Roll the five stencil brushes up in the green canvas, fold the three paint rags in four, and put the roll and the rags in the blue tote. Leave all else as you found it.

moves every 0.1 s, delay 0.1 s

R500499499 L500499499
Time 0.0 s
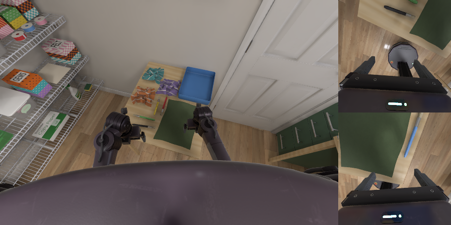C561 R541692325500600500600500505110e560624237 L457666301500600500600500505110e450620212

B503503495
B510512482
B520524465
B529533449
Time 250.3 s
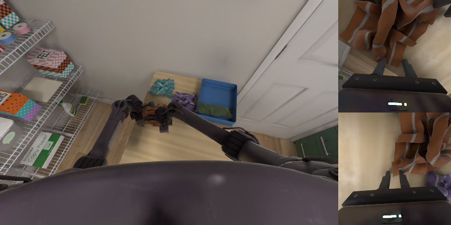C561 R497697333504598517496483599025e562612280 L459698342500600500534500406047e440619259

R501503503 L501502499
R501502502500500500496 L501501499
hold
R501501500500500500496
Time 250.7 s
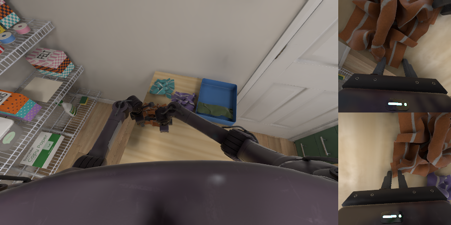C561 R497698335504599517496483599017e561612281 L459698342500600501534500406047e439619260

hold
R501501500501500500496 L500501498
hold
R501501499500500500497
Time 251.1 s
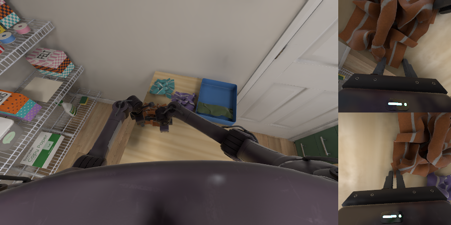C561 R497698335504598517496483598009e561612281 L459698342500600501534500406047e439619260

hold
R500500499500500500497
L500501498499501500497
hold
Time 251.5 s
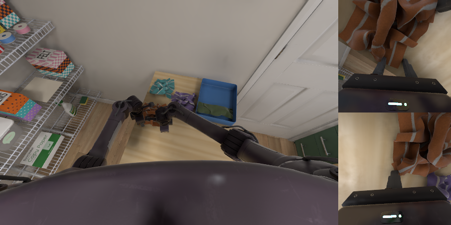C561 R497698335504599517496483599000e561612281 L459698342500600501534500406047e439619260

hold
L501501498500500500497
hold
L500501498499500500497
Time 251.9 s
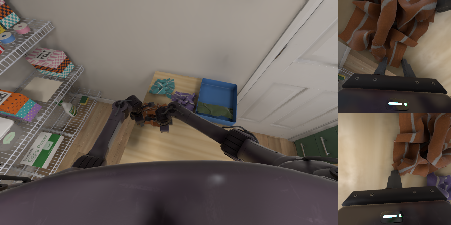C561 R497698335504599517496483599000e561612280 L459698342500600501534501406042e439619259

L500501498
L500501498499500500497
hold
L500501498500500500497
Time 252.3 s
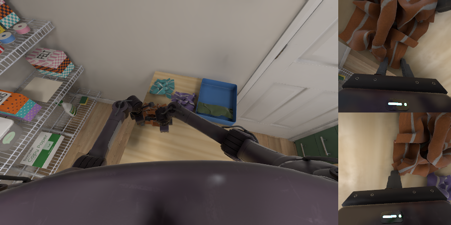C561 R497698335504598517496483599000e561612280 L459698342500600501534500406036e439619260

hold
L501501497499500501497
hold
L500501498499500500497
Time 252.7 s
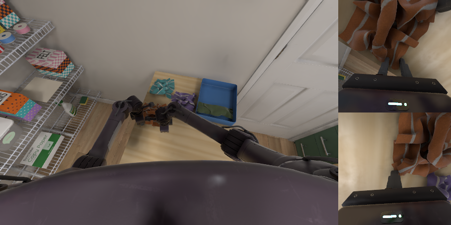C561 R497698335504598517496483599000e561612280 L459698342500600501534501406030e439619260

hold
L500501498499500500497
hold
L500501497500500500497
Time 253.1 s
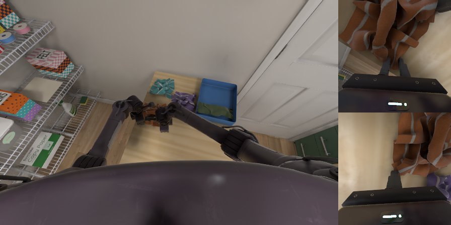C561 R497698335504598517496483599000e561612280 L459698342500600500534500406024e439619260

hold
L500501497499500500497
L500501498
L500501498499500500497
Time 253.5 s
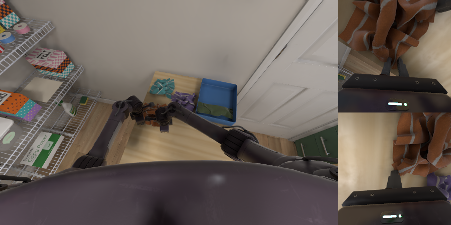C561 R497698335504598517496483599000e561612280 L459698342500600501534500406019e439619260

hold
L500501498500500500497
hold
L500501497499500500497
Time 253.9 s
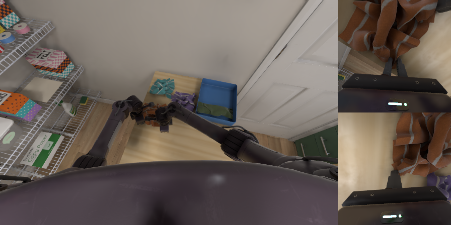C561 R497698335504598517496483599000e561612280 L459698342500600501534501406013e439619259

hold
L501501498499500500497
hold
L500501498500500500497
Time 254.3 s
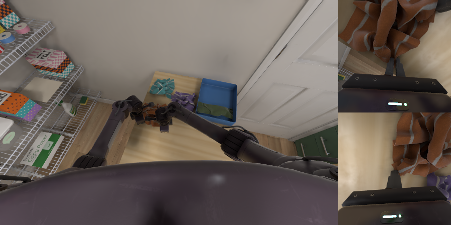C561 R497698335504598517496483599000e561612280 L459698342500600500534500406006e439619260

hold
hold
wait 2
L501501498499500501507
hold
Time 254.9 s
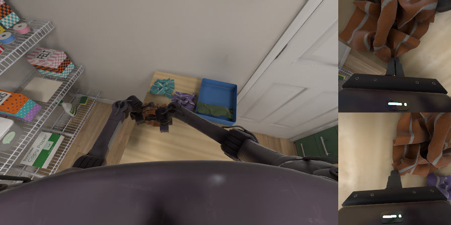C561 R497698335504598517496483599000e561612281 L459698342500600500534500406003e439619260

L500501498500500500500
hold
hold
hold
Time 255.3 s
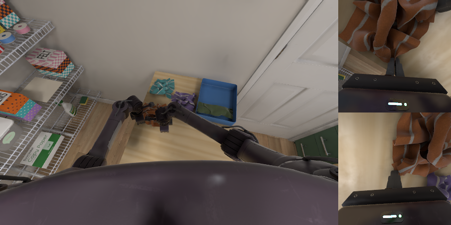C561 R497698335504598517496483599000e561612280 L459698342500600501534501406003e439619260

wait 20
R501500499499500500500
R501500499498500500500
R501500500496500501500
R500500500494500502500
R500500500493500502500
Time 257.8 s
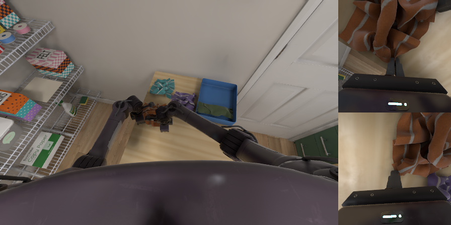C561 R497698335503599512496488599000e559611281 L459698342500600501534501406003e439619260

R501500500492500501500
R501500500492500501500
R501500499494500502500
R500500499495500502500
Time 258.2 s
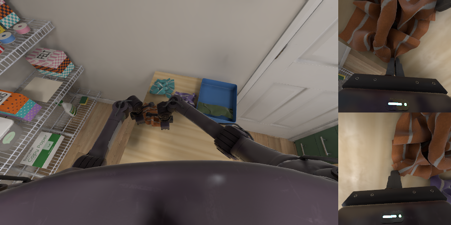C561 R497698335500600500497500600000e555610283 L459698342500600501534501406003e439619260

hold
R500500499498500500500
hold
hold
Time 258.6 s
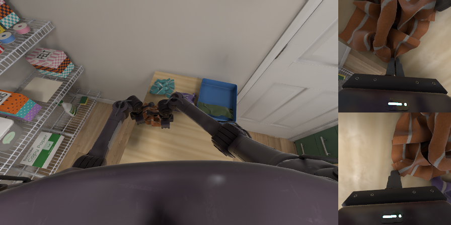C561 R497698335499600496496504600000e553609284 L459698342500600501534501406003e439619260

hold
R502500496501501500500 L500500497499502500492
R503500494501502500500 L500498496499504500500
R505500491500503500500 L501495494500506500500
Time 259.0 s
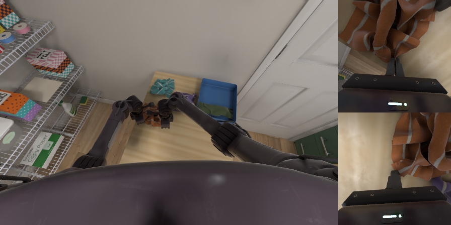C561 R498698334499600497498503600000e554610283 L459698341500600500531500405003e439619259

R506500488500504500500 L501493493500507500500
R507500487500504500500 L500493493500508500500
R508500487500504500500 L500495493500508500500
R508500487500504500500 L501497493500509500500
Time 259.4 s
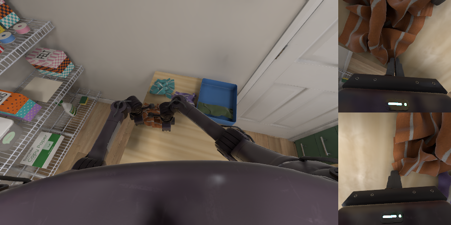C561 R500698329499600497504503600000e558613279 L459695339500600500520500402002e439620257

R508501487500505500500 L502498492500509500500
R508501486500505500500 L502499491500510500500
R509500485500505499500 L502499491500511500500
R510500484499505499500 L503499490500511500500
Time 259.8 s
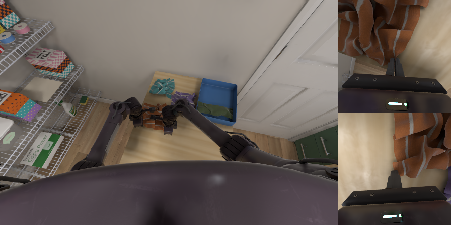C561 R504698323499600497511503599000e562616273 L460695335500600500505500400002e437620255

R510501484499505500500 L504498490500511500500
R509501486500505500500 L503498490500510500500
R508500486500505500500 L503499491500509500500
R508501488500504500500 L502500492500509500500
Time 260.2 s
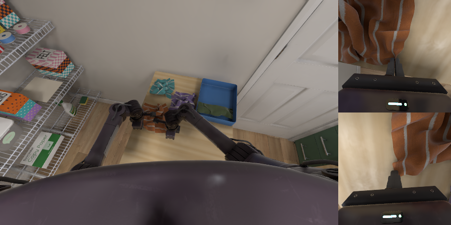C561 R507698318499600497518503598000e566618268 L461695332500600500491500400002e436621253

R507501490500503500500 L502499493500507500500
R505501492500503499500 L502499495500505500500
R503501494 L502499497500503500500
L501499498500502500500
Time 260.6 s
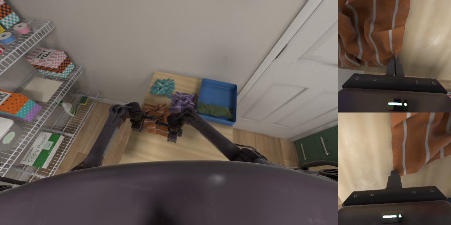C561 R509698315499600497522503597000e569619265 L461695330500600500482500402002e435621252

hold
hold
R501498499500500500540
R501494499500499500540
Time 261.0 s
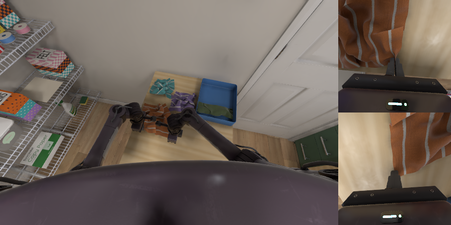C561 R509698314500600497523503597000e569619264 L462695329500600500480500402002e436621252

R500491499501498500540
R500490500502497500540
R500491502501494500540
R499493504501491500540
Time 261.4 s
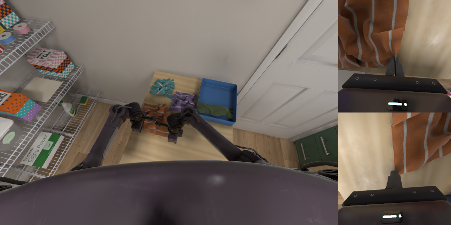C561 R510695315500600499519501598013e569619264 L462695329500600500480500402002e436621252

R498494507501488500528
R498495509501487500500
R498496508501489500500
R499497505500491500500
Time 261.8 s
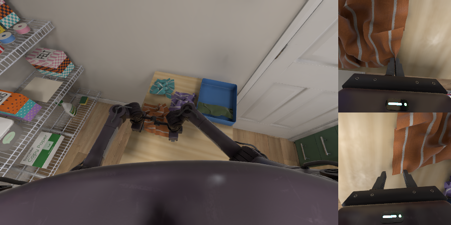C561 R508692318500600500499500600048e568617268 L462695329500600500480500402002e436621251

R500498502500495500500
R500499500
hold
hold
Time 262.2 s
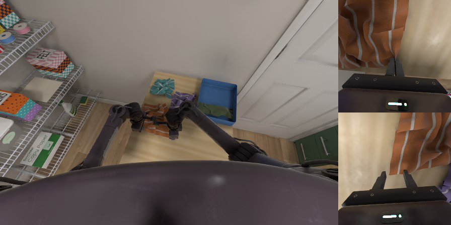C561 R508692319500600500495500600048e568617270 L462695329500600500480500402002e435621252

R501501501500501500500
R501503502500502500500
R502504502500503500500
R502505503500503500500
R502506503501502500500
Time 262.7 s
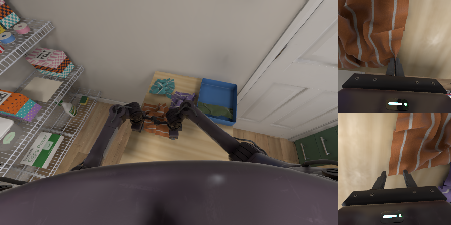C561 R509694320500600500498500600048e568617270 L462695329500600500480500402002e436621252

R501506501501502500500
R501506500500501500500
R501506500
R500505499
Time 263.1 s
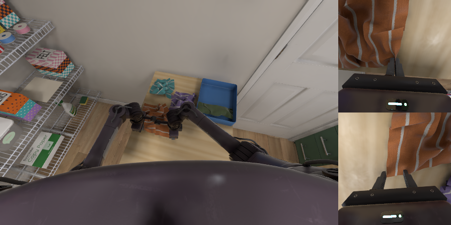C561 R509697321500600500500500600048e569616271 L462695329500600500480500402002e435621252

R500504499
R500502499
hold
hold
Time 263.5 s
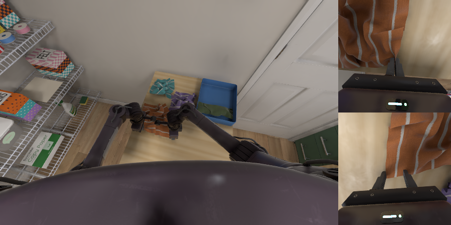C561 R509698321500600500500500600048e569616271 L462695329500600500480500402002e436621252

R501500499500500500497
hold
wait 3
R500500499500500500497
hold
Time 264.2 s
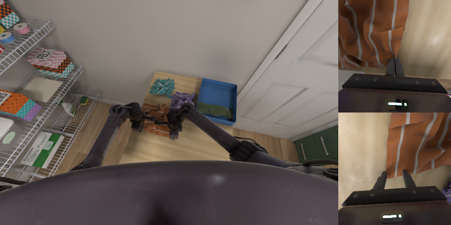C561 R509698321500600500500500600043e569616271 L462695329500600500480500402002e435621252

R500500499500500500497
hold
R500500499500500500497
hold
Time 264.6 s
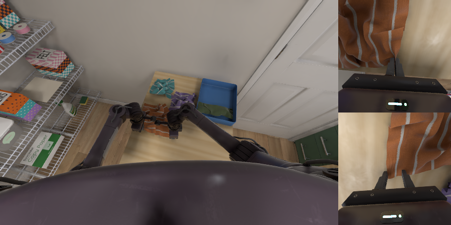C561 R509698321500600500500500600037e569616271 L462695329500600500480500402002e435621252

R500500499500500500497
hold
R500500499500500500497
hold
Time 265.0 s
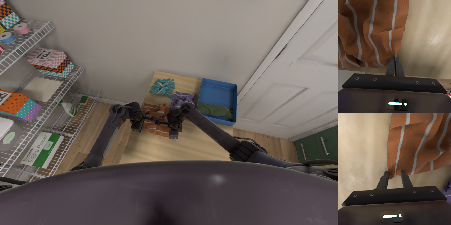C561 R509698321500600500500500600032e569616271 L462695329500600500480500402002e435621252

R501500499500500500497
hold
R500500499500500500497
hold
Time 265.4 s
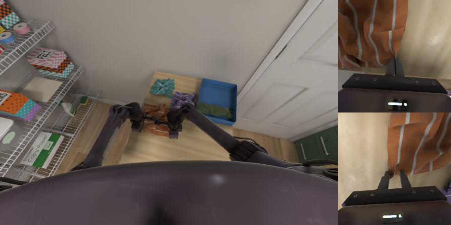C561 R509698321500600500500500600026e569616271 L462695329500600500480500402002e436621252

R500500499500500500497
hold
R500500499500500500497
hold
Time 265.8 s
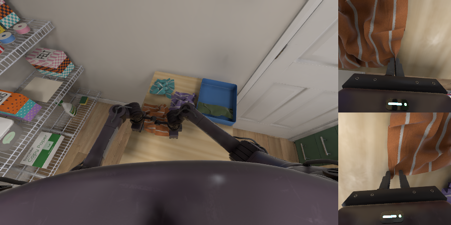C561 R509698321500600500500500600021e569616271 L462695329500600500480500402002e435621252

R501500499500500500497
hold
R500500499500500500497
hold
